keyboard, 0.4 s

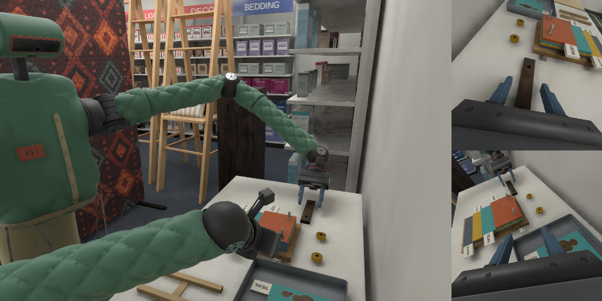R 98 401 578, 50 59 64, 79 1 -62, 57. L 296 496 946, -32 60 -74, -92 0 40, 58. Camera 530, 0 30 95, 100 1 0

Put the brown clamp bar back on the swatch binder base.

L> a3 f15 s6
